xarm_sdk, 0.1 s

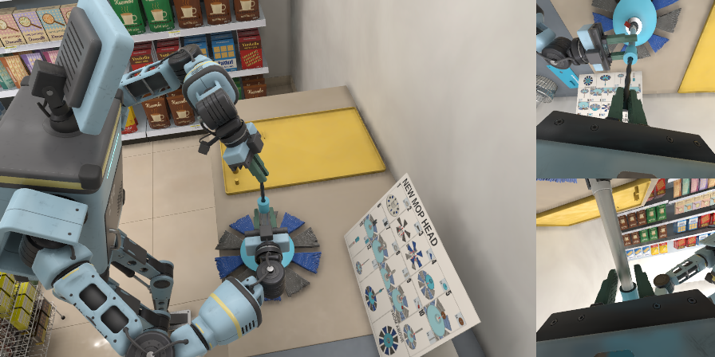R 508 -101 196, -1 100 -4, -100 -1 0, 30. L 512 -106 352, 41 -14 -90, 33 95 0, 10. Base. Camera 507 -802 1073, 2 69 -73, 100 -8 -5
right.set_servo_cartesian([507.6, -101.5, 195.6, 176.0, 87.8, -93.7])
right.set_gripper_position(231)
left.set_servo_cartesian([512.2, -105.9, 352.2, 179.9, 25.5, 161.0])
left.set_gripper_position(74)
base.move(0.0, 0.0, 0.0)

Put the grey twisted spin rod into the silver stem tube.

right.set_servo_cartesian([507.3, -101.5, 195.9, 176.9, 87.8, -92.8])
left.set_servo_cartesian([511.3, -105.9, 311.2, 180.0, 25.2, 161.1])
left.set_gripper_position(0)
base.move(0.0, -0.1, 0.0)
